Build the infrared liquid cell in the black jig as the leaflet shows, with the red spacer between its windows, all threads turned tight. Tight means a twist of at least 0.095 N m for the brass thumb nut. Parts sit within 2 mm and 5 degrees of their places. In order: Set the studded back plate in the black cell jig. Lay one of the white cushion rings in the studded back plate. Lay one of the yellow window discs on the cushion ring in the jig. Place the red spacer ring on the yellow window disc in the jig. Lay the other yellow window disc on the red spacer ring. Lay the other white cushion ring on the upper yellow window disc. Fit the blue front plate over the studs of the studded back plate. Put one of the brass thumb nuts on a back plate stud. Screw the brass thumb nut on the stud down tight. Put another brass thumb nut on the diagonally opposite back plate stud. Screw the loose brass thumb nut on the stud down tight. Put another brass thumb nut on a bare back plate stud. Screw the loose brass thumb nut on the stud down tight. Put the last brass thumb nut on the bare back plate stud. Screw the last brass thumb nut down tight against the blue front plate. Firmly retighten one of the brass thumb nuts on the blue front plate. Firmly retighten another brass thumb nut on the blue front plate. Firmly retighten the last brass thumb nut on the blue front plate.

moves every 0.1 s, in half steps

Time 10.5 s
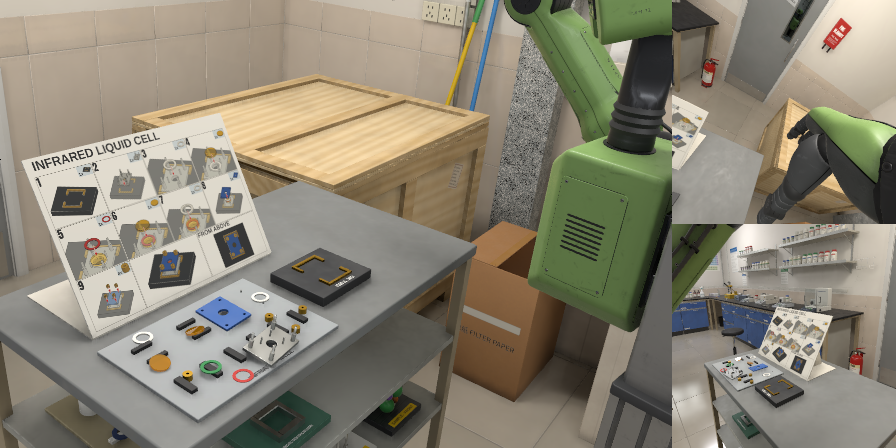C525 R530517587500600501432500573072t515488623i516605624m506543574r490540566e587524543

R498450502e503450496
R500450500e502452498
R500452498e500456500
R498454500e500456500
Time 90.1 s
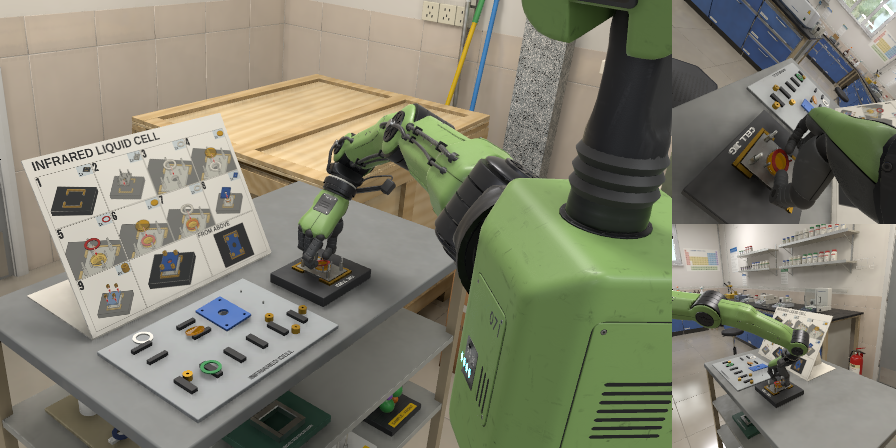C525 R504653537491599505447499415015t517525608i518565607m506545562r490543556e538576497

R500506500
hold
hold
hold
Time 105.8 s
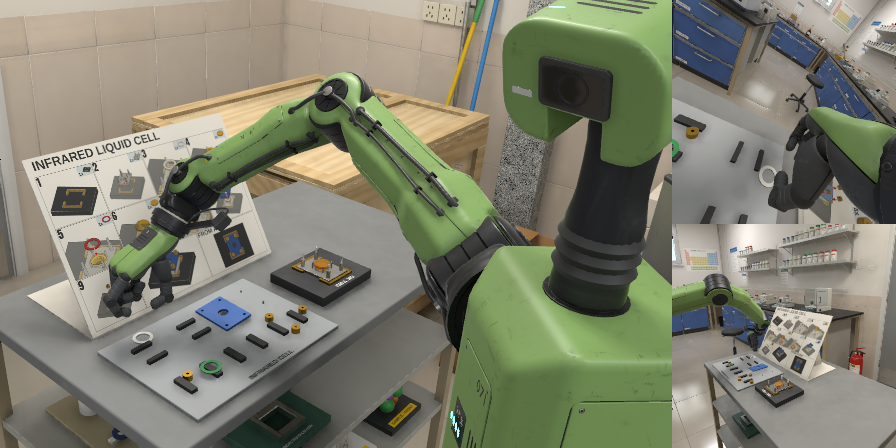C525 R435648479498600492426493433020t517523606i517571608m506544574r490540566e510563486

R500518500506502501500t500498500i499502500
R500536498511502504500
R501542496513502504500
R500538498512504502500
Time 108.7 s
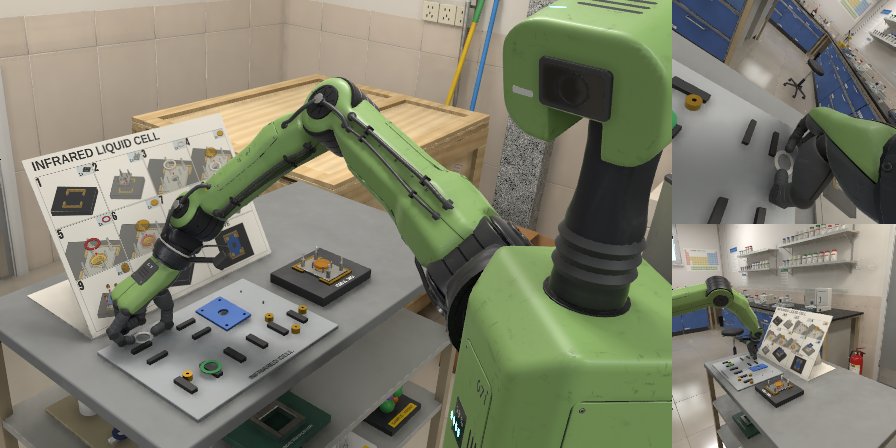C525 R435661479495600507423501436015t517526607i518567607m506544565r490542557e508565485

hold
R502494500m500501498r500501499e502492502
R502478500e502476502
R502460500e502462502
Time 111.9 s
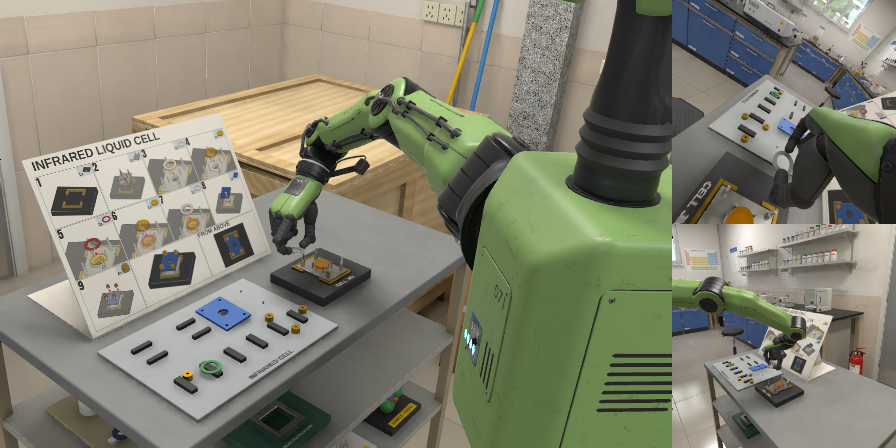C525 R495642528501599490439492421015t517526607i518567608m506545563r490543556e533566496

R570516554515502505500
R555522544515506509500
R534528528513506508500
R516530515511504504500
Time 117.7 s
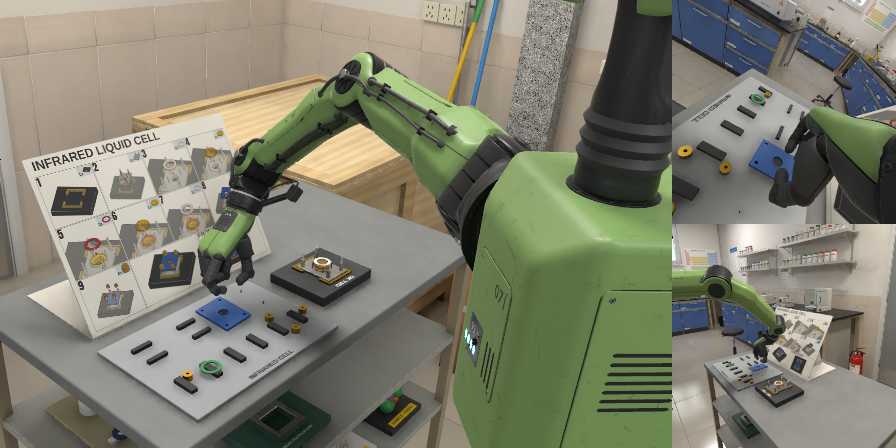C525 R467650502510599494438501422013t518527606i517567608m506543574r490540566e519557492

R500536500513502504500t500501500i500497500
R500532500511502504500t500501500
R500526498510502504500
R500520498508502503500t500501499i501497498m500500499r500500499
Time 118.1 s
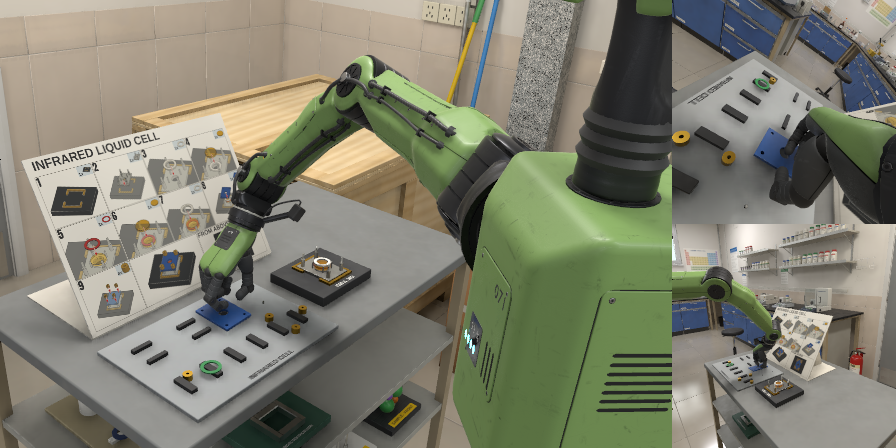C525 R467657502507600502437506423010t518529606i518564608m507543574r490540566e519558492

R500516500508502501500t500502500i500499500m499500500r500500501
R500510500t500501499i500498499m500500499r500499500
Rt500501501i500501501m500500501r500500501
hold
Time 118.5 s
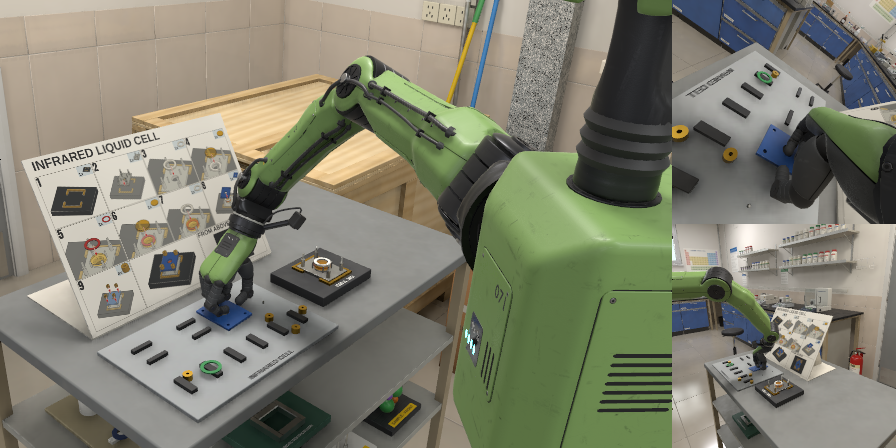C525 R467659502506600506436508424007t518530607i518562607m506543575r490540566e519558492

Ri500502501m500500501
Ri499502501
Rt500504500i500497501
Rt500505500i500496501
Ri501495500
Rt500502498i500498498m500500499
R500502500t501504497i501497497m500500498r500500498
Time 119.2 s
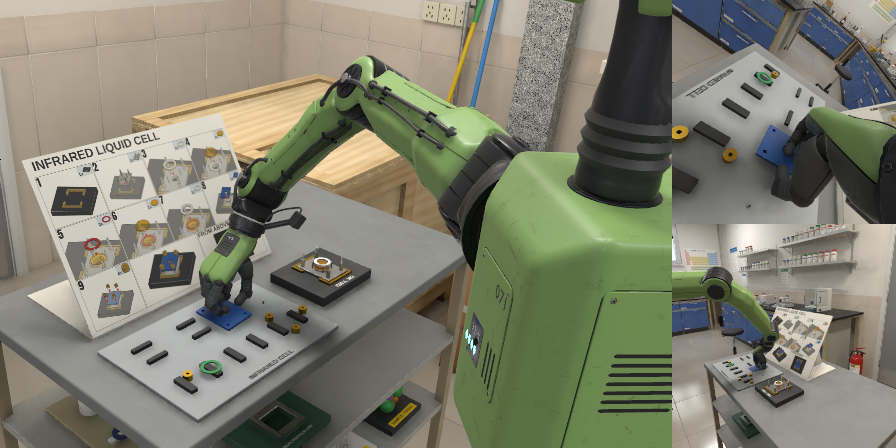C525 R467659502506600506436508424006t518532608i518561609m506543575r490540566e519558492

Rt500504497m500500497r500500497
Ri501496499m500500497
Rt500505498i500495499m500500497r500500497
hold
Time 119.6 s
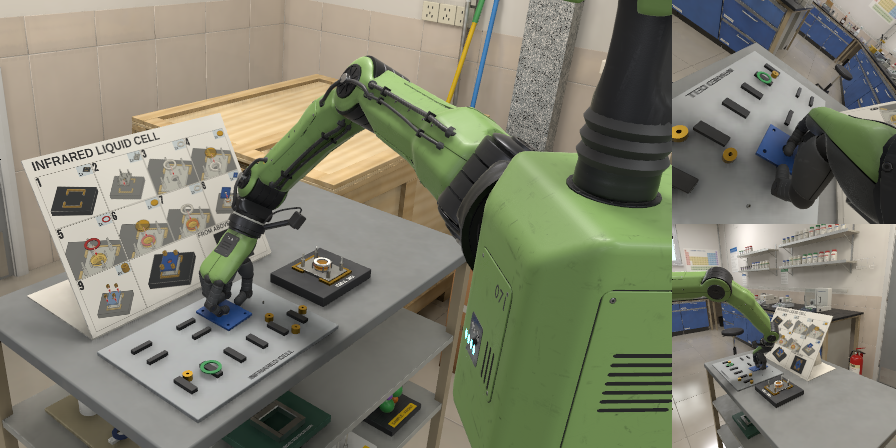C525 R467659502506600506436508424006t518532607i518561608m506543571r490540563e519558492

Rt501507497i501494497m500500497r500500497
hold
Rt501508496i501493496m500500497r500501498
hold
Rt501510496i502492496m500501498r500501498
R500500500
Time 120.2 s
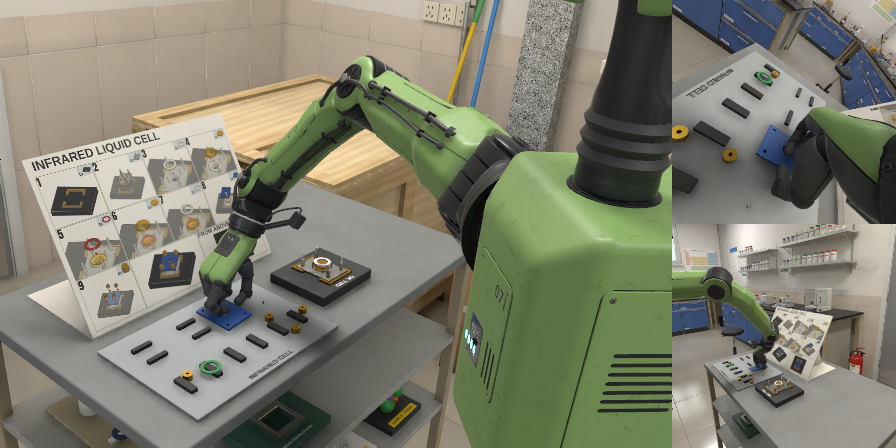C525 R467659502506600506436508424006t518532607i518561608m506543567r490541559e519558492

R500490500496500499500t501511495i502490495m500501498r500501498
R500480500490498498500
R500470500489498496500m500501498r500501498
R500468502489498496500
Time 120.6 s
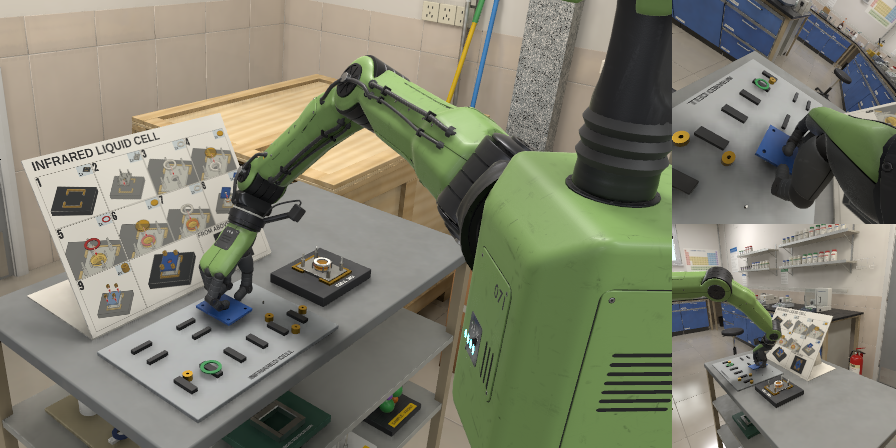C525 R467656502507600500437505423006t518532607i518561608m506545564r490543557e519558492

R498478500
hold
hold
hold
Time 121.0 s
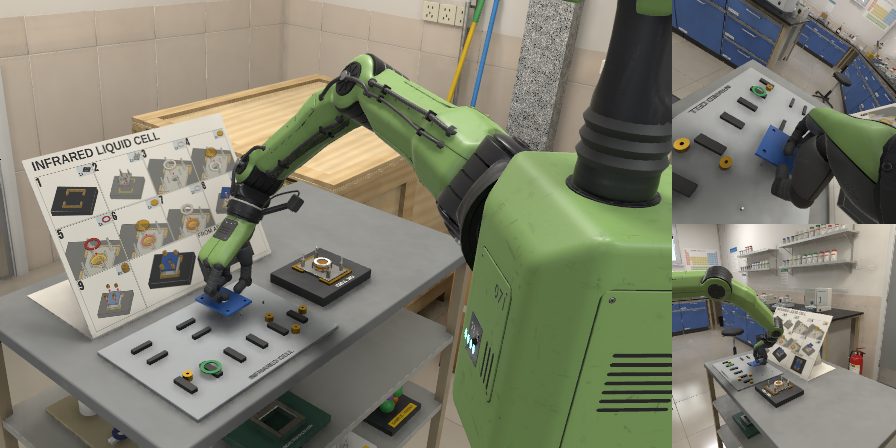C525 R467653502508600497437503422006t518532607i518561608m506545564r490543556e519558492

R518488515494500501500
R537478533487502504500
R554468552483502505500
R565462560483502505500
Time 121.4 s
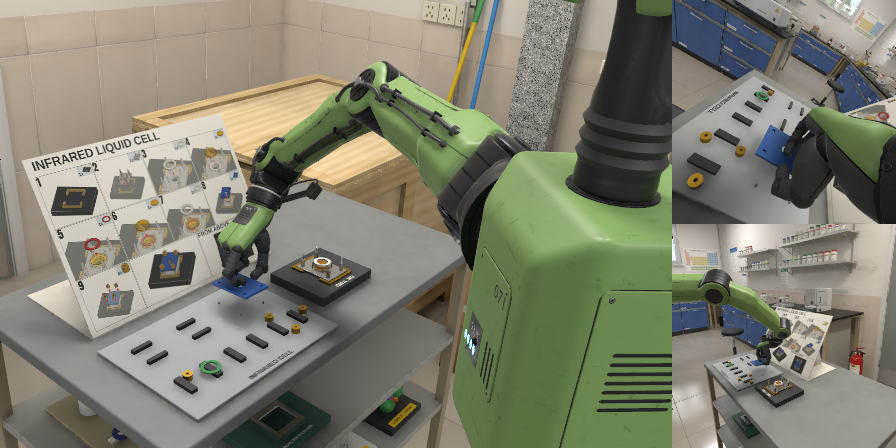C525 R475648510505599488436494423006t518532607i518561608m506545564r490543556e524560494

R570458565487500504500
R573456563494496501500
R570454565500494498500
R571452563505496497500
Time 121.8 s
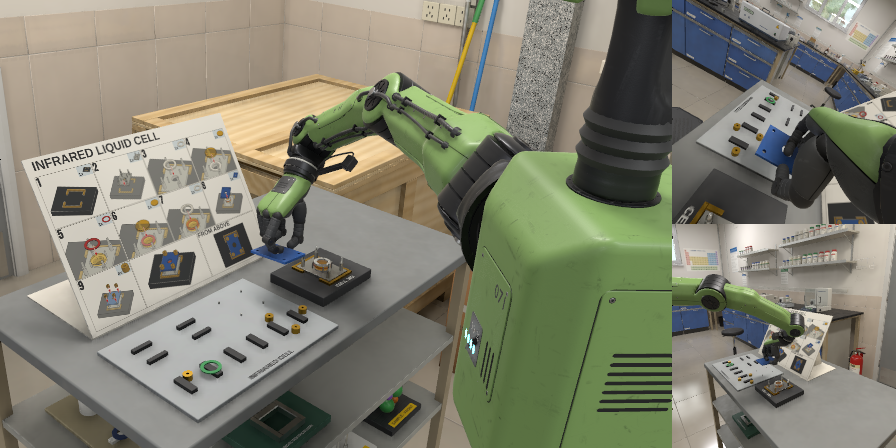C525 R490639524504599484438491422006t518532607i518561608m506545564r490543556e530564496

R571452563507496495500
R567454560511498496500
R558458552513500496500
R552466543512500498500
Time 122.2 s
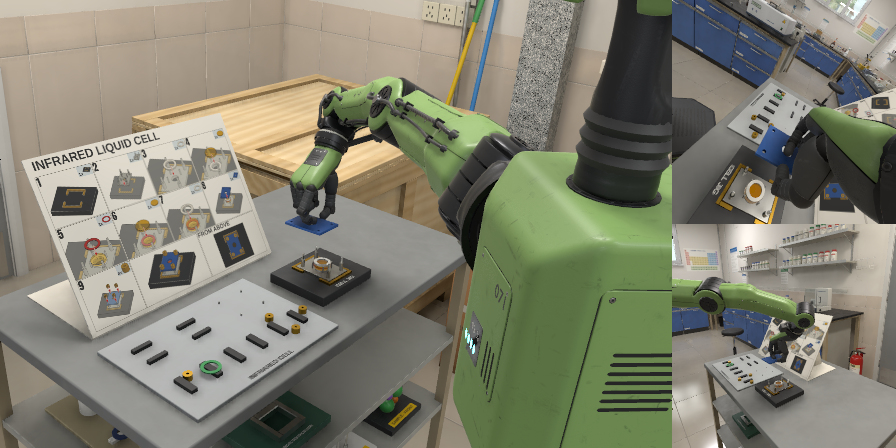C525 R503629536506599492438497421006t518532607i518561608m506545564r490543556e532566496

R539474533510502500500
R529480523508502501500
R514488513
hold
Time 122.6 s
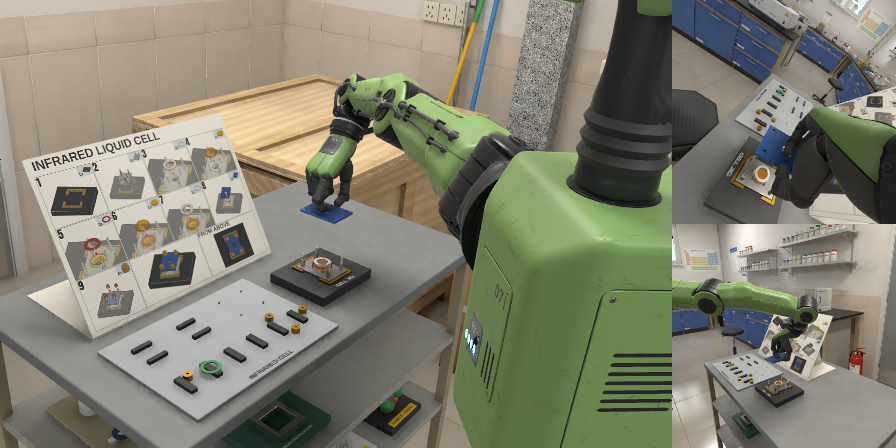C525 R509626541505600496438500422006t518532607i518561608m506545564r490543556e534567496

R500500498500500498500
hold
hold
R500508500e500510500
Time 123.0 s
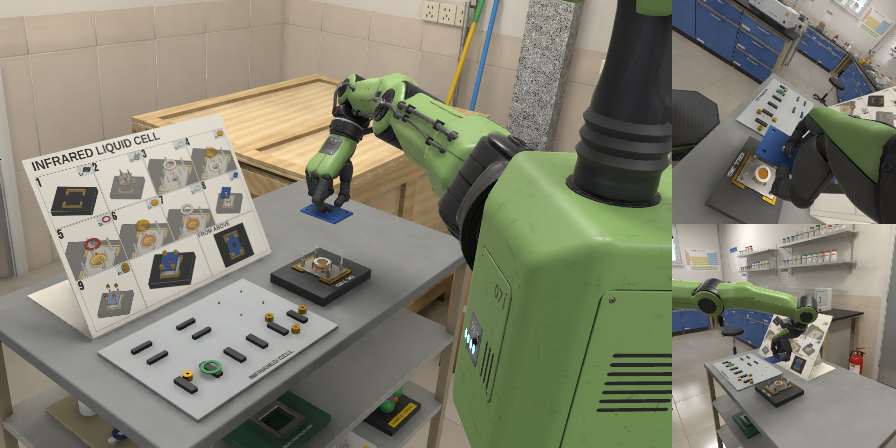C525 R509626541506600496438501422006t518532607i518561608m506545564r490543556e534567496

R500524500e500526500
R500540500e500540500
R498550500e502544500
R500554500e502544500
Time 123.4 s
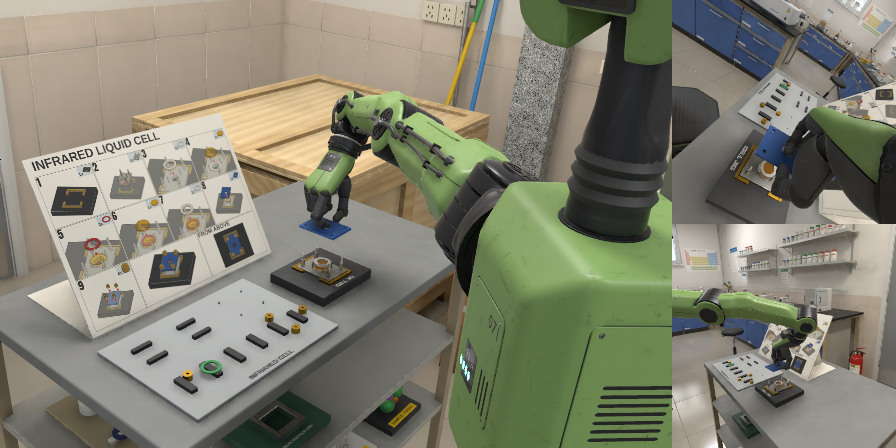C525 R508636541506600496438501422006t518532607i518561608m506545564r490543556e534574496

R500550500e502544500
R500544500e500544500
R500538500e500544500
R500528500e498542500
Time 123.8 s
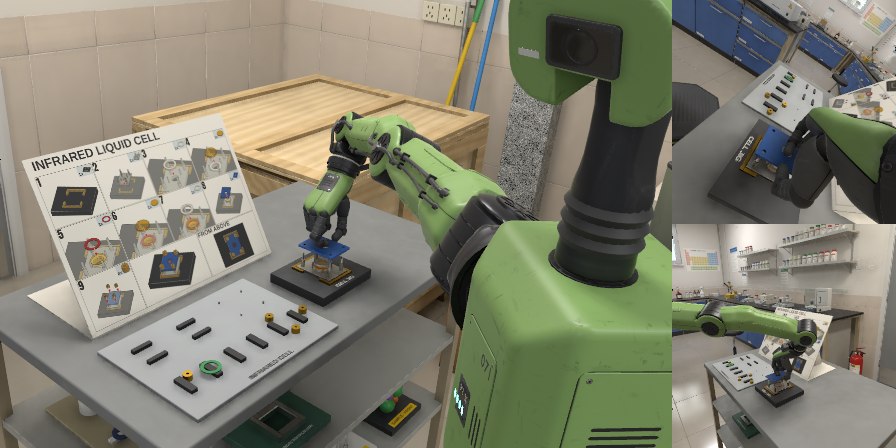C525 R509645541506600496438501422006t518532607i518561608m506545564r490543556e534584496

hold
hold
hold
hold
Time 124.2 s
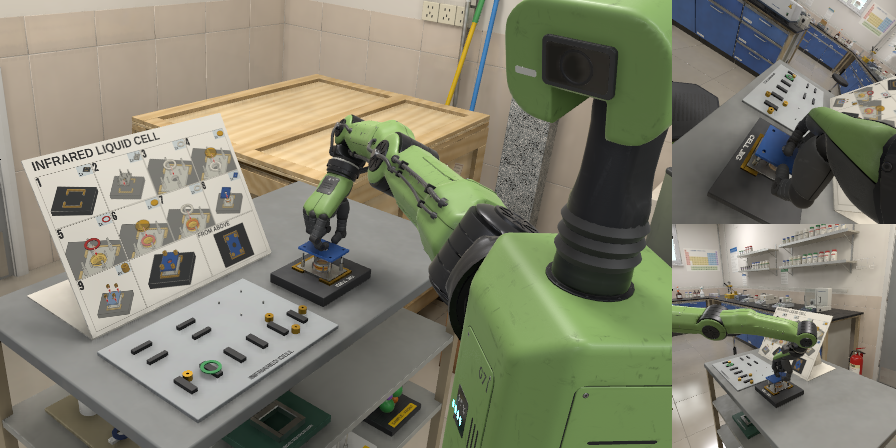C525 R509646541506600496438501422006t518532607i518561608m506545564r490543556e534587496

hold
R500502500
R500506498
R500508498500502500500
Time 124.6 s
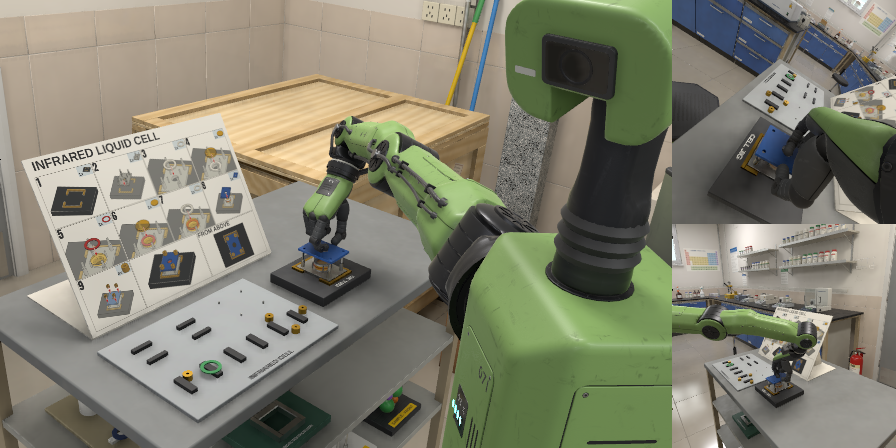C525 R509647540506600496438501422006t518532607i518561608m506545564r490543556e534587496

hold
R500502500
R500504500
R500508500
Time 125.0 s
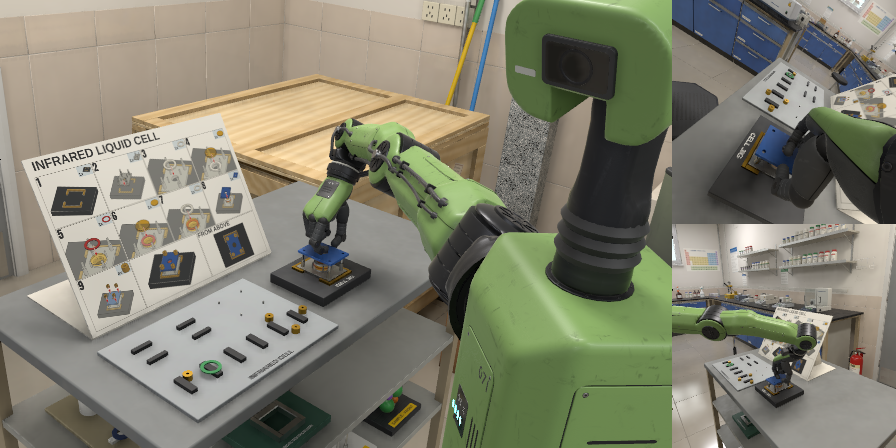C525 R509648541506600496437501422006t518532607i518561608m506545564r490543556e534587496

R500512500502500500500
R500512500
R500512498
R502510498
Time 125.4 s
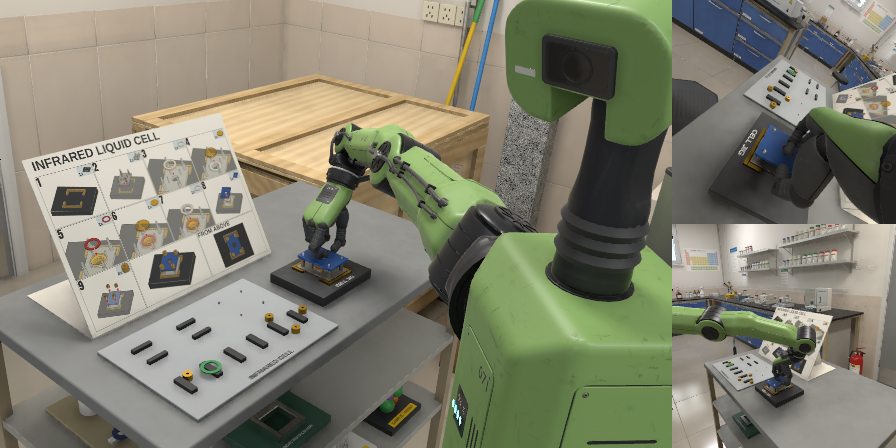C525 R509650540506600497437501422006t518532607i518561608m506545564r490543556e535587496

R502506500502500500500
R500502500
hold
hold
Rt501506497i501493496m500500499
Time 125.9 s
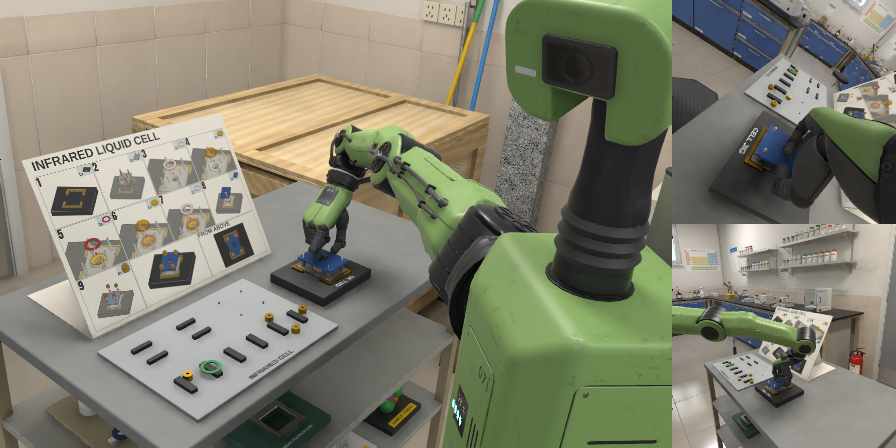C525 R509651541506600498437502422006t518532607i518561608m506545564r490543556e535587496

Rt500501500i500499500m500500499
Rt500499500i500501500m500500501
Rt500497500i500503500m500500501
hold
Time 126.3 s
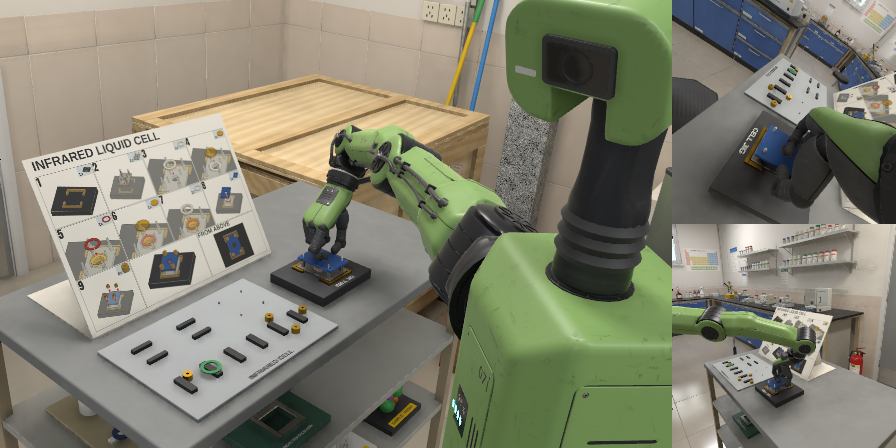C525 R509651541506600498437502422009t518530607i518563608m506545564r490543556e535587496

Rt500499500m500499503r500499503
Rm500498506r500498506
Rm500499507r500497507
Rm500500506r500499506
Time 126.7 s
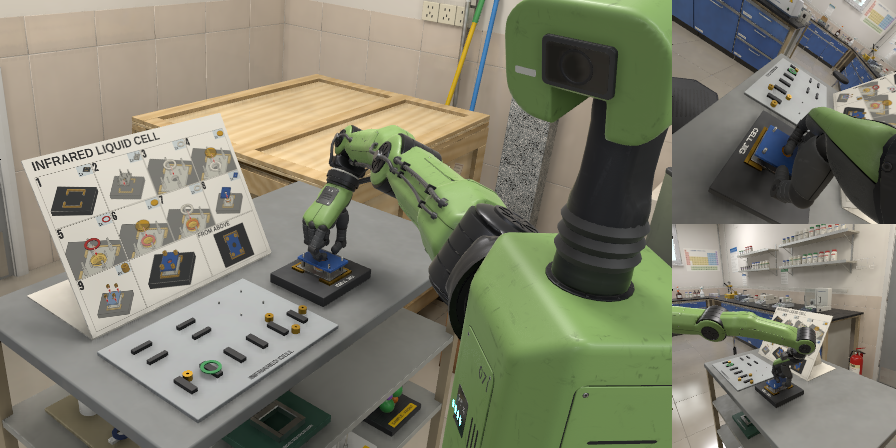C525 R509651541506600498437502422009t518530607i518564608m506544570r490540563e535587496

Rm500500504r500500504
Rm500500503
hold
R500492498e500494500
R500482498e500482500
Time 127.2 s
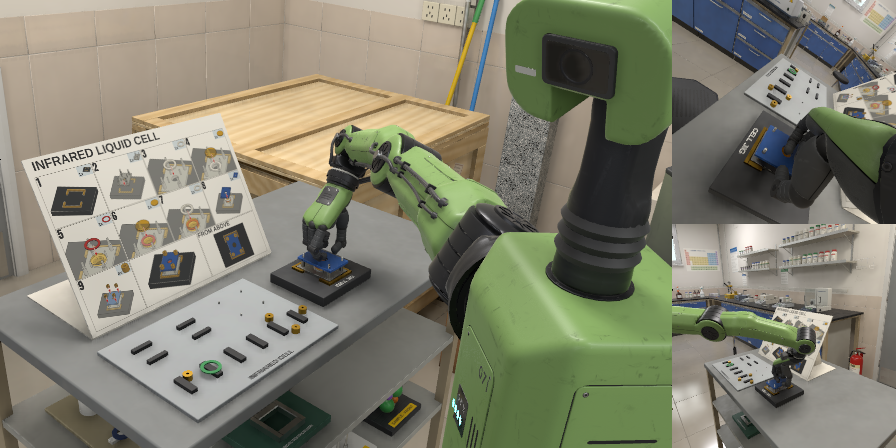C525 R509650541506600498437502422009t518530607i518564608m506544574r490541565e535587496

R500472498e500472500
R500464498e500464500
R500454498e500458500
R500446500e498454500
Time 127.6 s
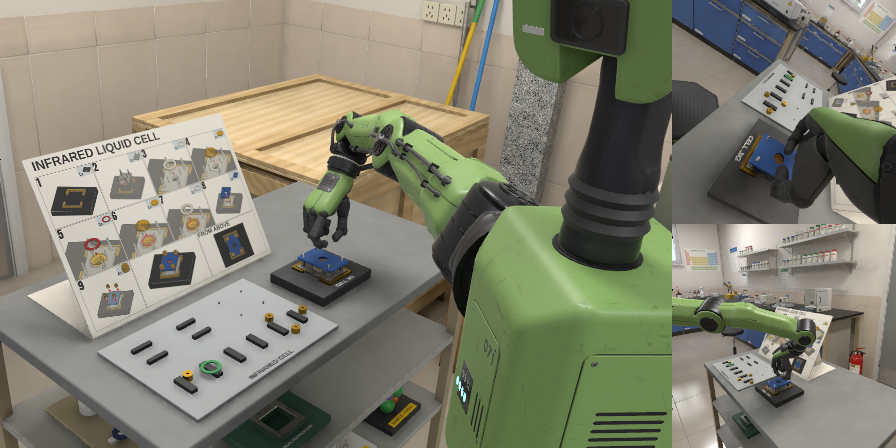C525 R509643541506600498437502422009t518530607i518564608m506544574r490541565e535579496

R500442498e498454500
R500446498r500500501e498454500
R500452498e500454500
R500452498e500454500
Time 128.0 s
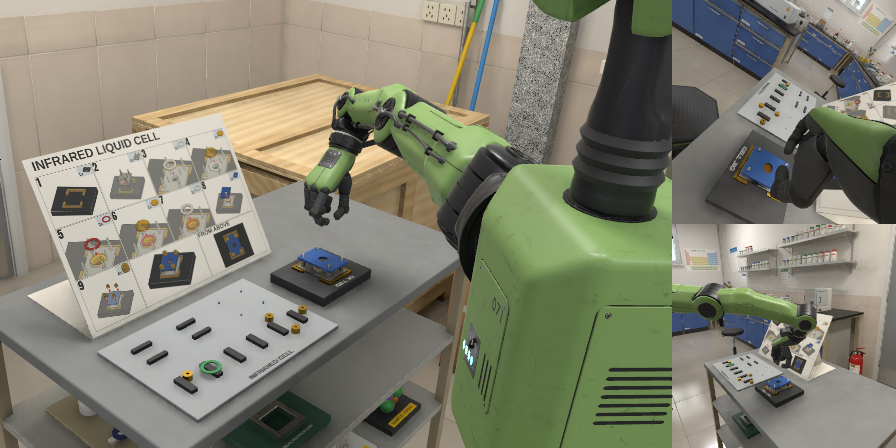C525 R509631541506600497437502422009t518530607i518564608m506544574r490541566e534569496

R500452498e500454500
R500454498e500454500
R500454498e500454500
R500454498e500456500
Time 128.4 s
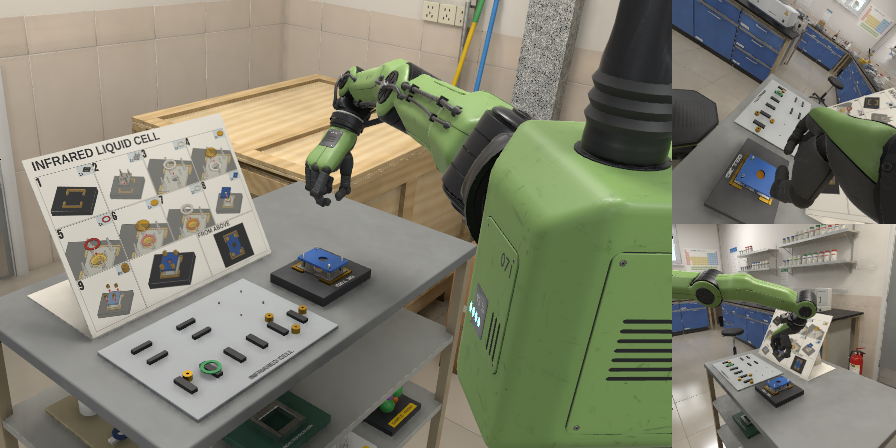C525 R509621541506600497437502422009t518530607i518564608m506544574r490541566e534559496

R500454498e500456500
R500452498e500454500
R500452498e500454500
R500452498e500454500
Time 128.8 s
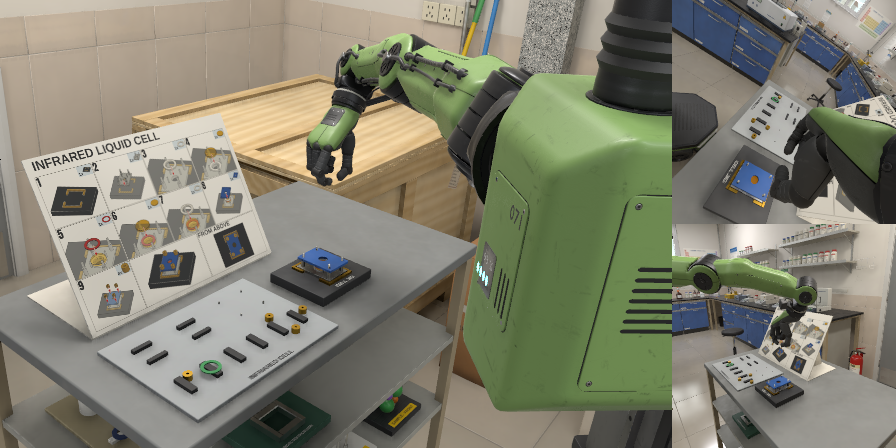C525 R509611541506600497437502422009t518530607i518564608m506544574r490541566e534549496

R500454498e500454500
R500454498e500456500
R500452498e500456500
R500452498e500456500
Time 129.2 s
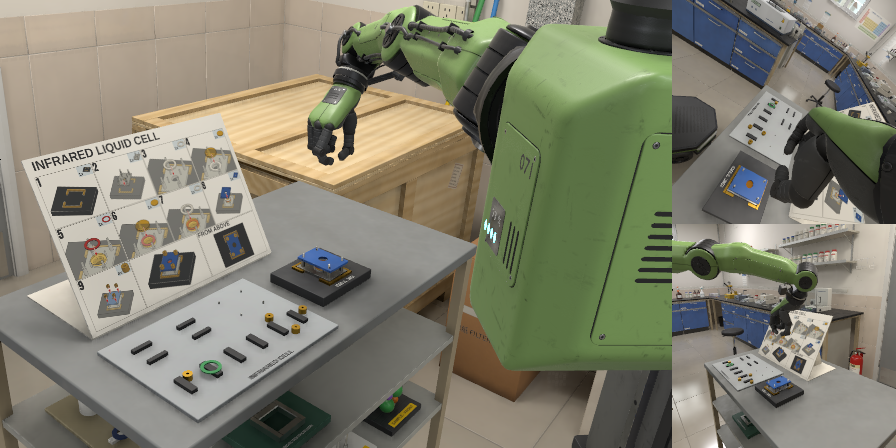C525 R509602541506600497437502422009t518530607i518564608m506544574r490541566e534539496

R500454498e500456500
R500462498e502456500
R500472498e502462500
R502482498e502476500
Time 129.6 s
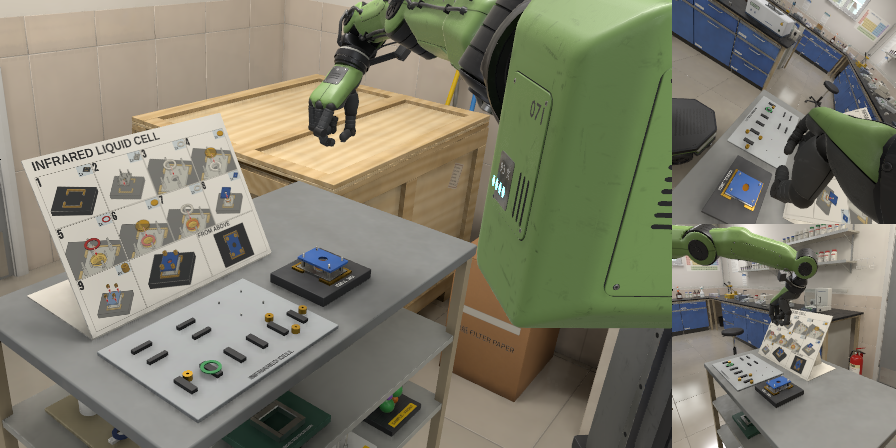C525 R508593541506600498437502422009t518530607i518564608m506544574r490541566e535530496

R502490498
R500496500
hold
hold
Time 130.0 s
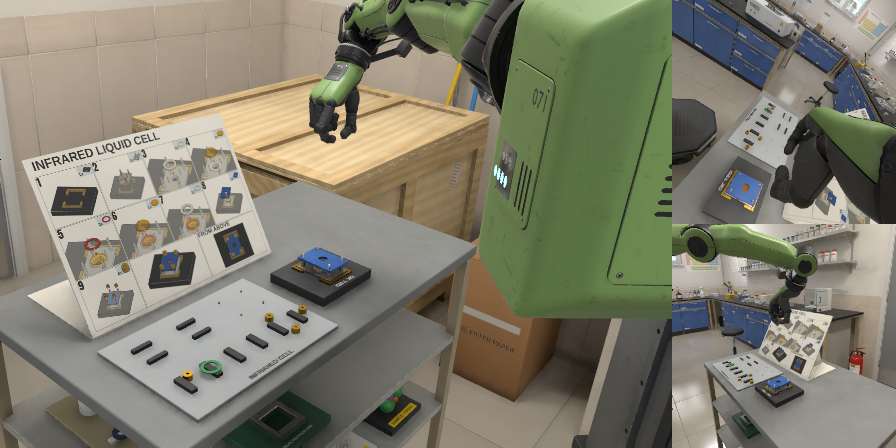C525 R509593541506600498437502422009t518530607i518564608m506544574r490541566e535529496

hold
R496518487495508493500
R490542474490518488500
R488560463487526484500
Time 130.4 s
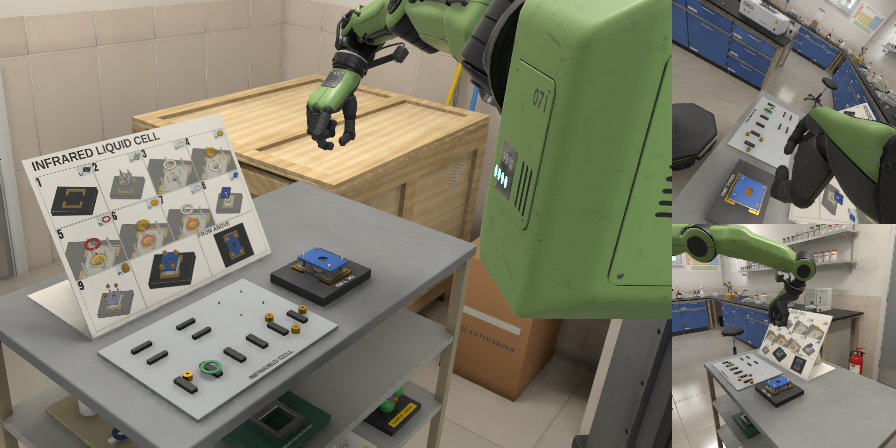C525 R508597538510599494433502426009t518530607i518564608m506544574r490541566e535529496

R487566459487530484500
R487568459489532482500
R485568459490532484500
R485568457494534485500
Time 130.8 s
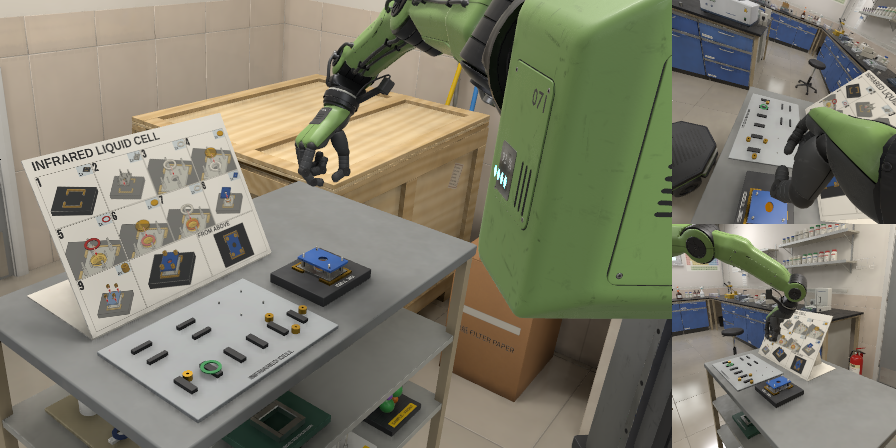C525 R505611529520596481418506443009t518530607i518564608m506544574r490541566e537530497

R487568457496536485500
R489568460498536488500
R489568460500536488500
R486566461502536490500
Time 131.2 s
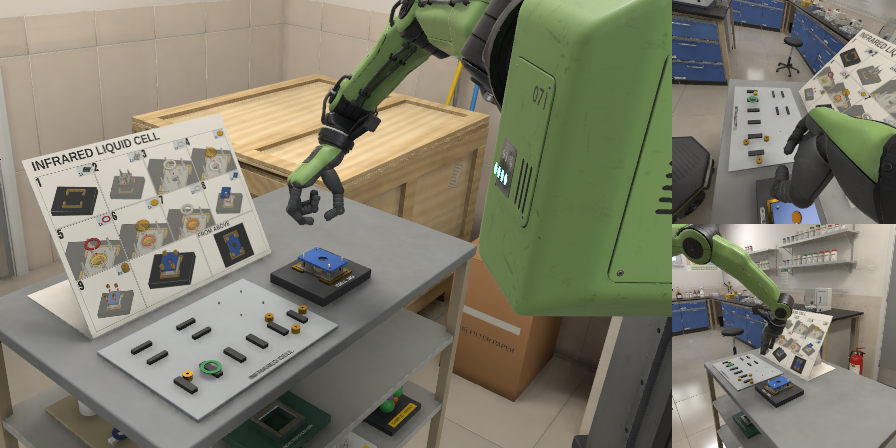C525 R503626519524593474407514466009t518530607i518564608m506544574r490541566e539530497

R486564461504536490500
R488562463508536491500
R490556466509536493500
R490552466513536496500
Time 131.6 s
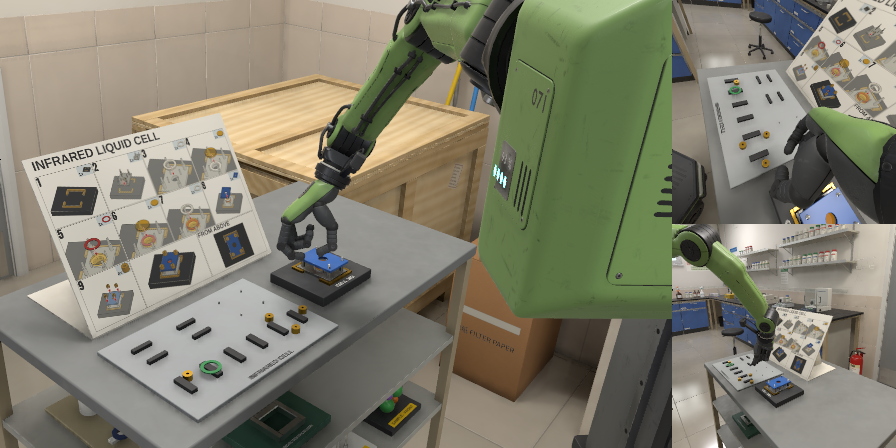C525 R501639511523593471403522492009t518530607i518564608m506544574r490541566e542532497

R491548468515536496500
R492540474516532499500
R495532481514526500500
R498518488510516502500
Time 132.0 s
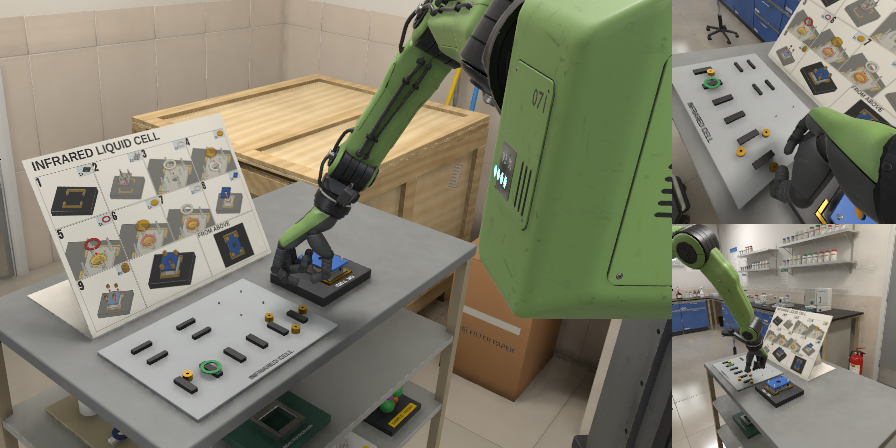C525 R499647505518595476404523517009t518530607i518564608m506544574r490541566e545534497

hold
hold
hold
R500516500508504513500t499497500i499502500
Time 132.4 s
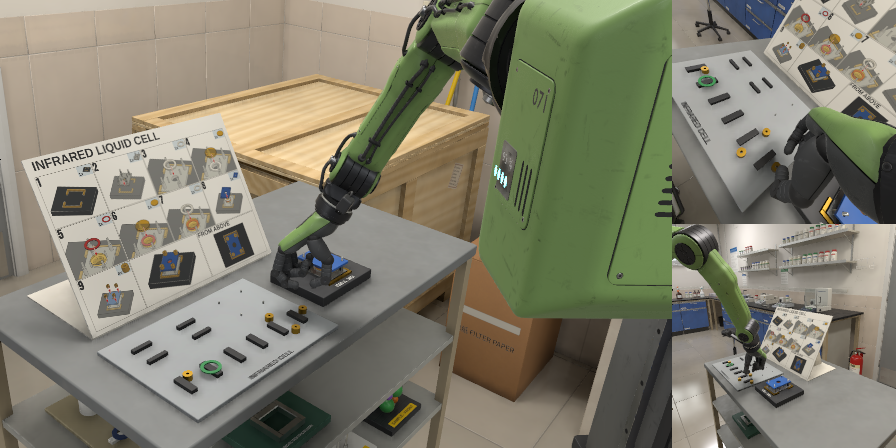C525 R499648505517596477405522520009t518530607i518564608m506544574r490541566e546534497

R500532500516508523500
R505540497519508521500
R503536496520504515500
R499532496519502509500
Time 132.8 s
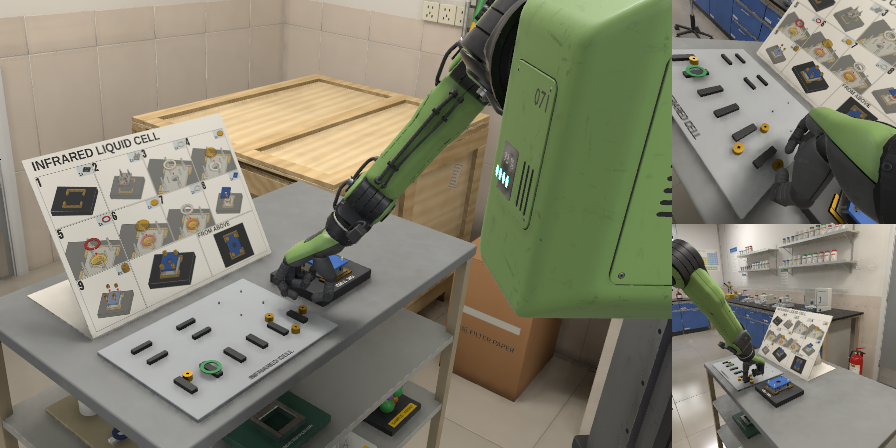C525 R499655505503599489404505526013t517527607i517566608m506544574r490541566e560547493

R496528497517500505500
R498522498514500502500
R500516498510500502500
R500508498
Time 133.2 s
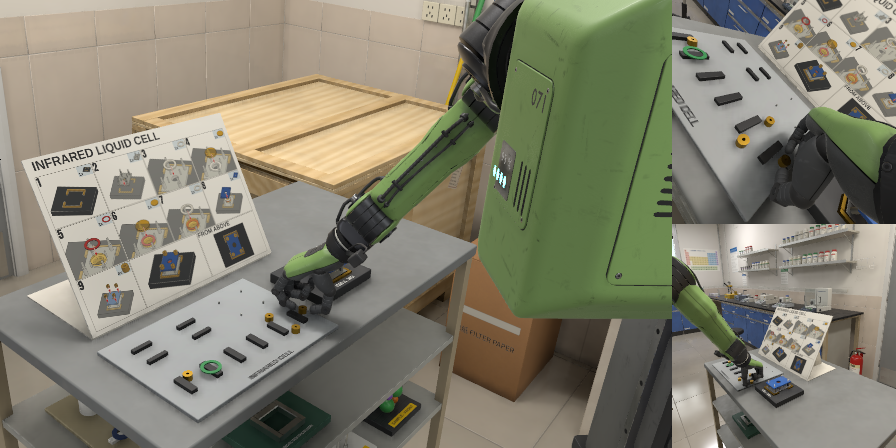C525 R498660505500600499404500527013t517527607i517566608m506544574r490541566e565554490

R500504500
hold
hold
Rt501505499i501496500
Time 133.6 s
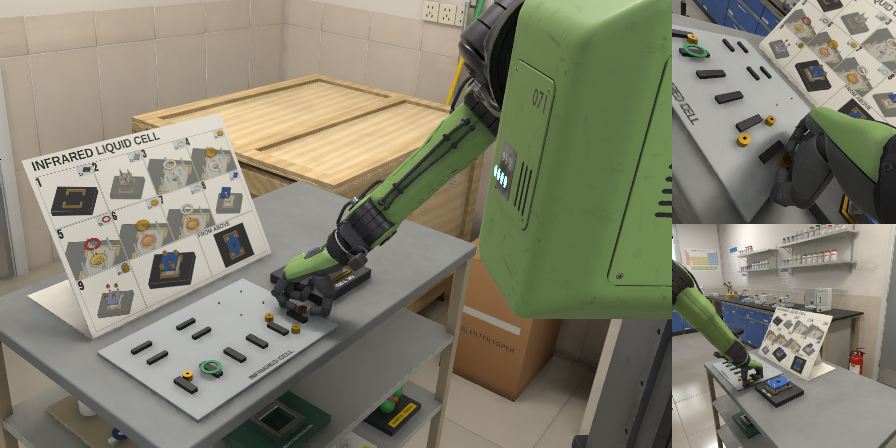C525 R498661505500600500404500527013t517527607i517566608m506544574r490541566e566555489

Ri501495500
hold
Rt500502500i500495500
Ri500496500
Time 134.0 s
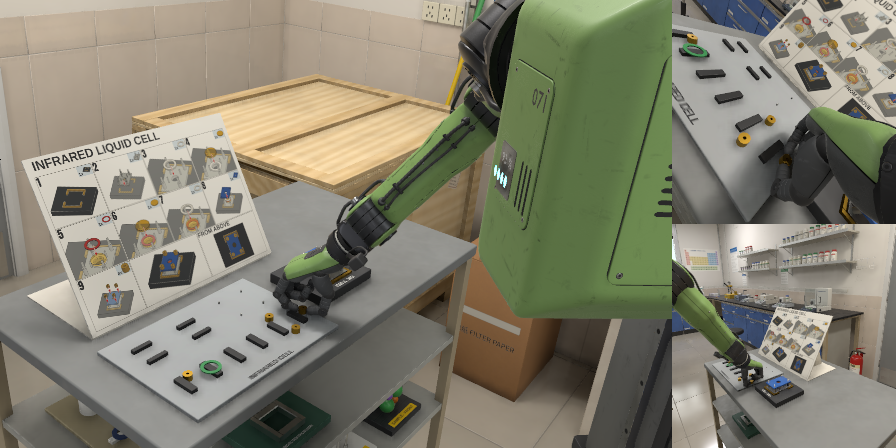C525 R498661505500600500404500527005t518532606i518561607m506544574r490541566e566555489

Rt500502500i500496500
Rt500499500i500499500r500500499
Rt500502498i500498498m500500498r500500497
Ri501497498m500500497
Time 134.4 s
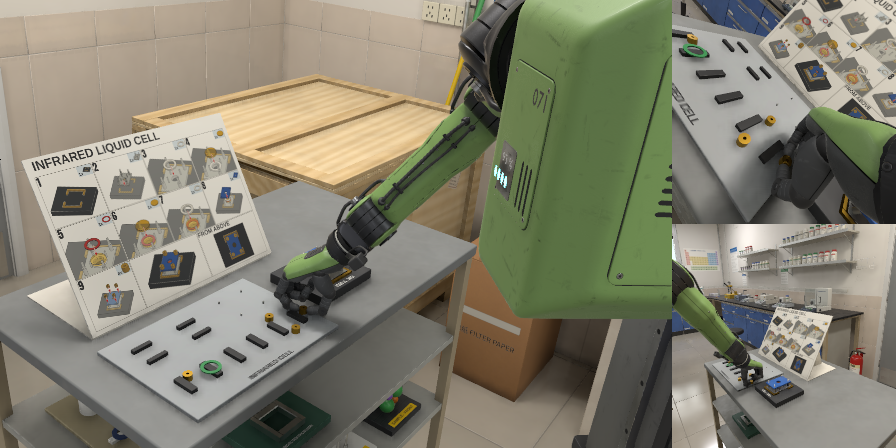C525 R498661505500600500404500527005t517532606i518559608m507544574r490541565e565555489

R500500500t501504498i501495498m500500497r500500497
Rm500500497r500500497
Rt500503499m500500497
R500498500m500500497r500500497
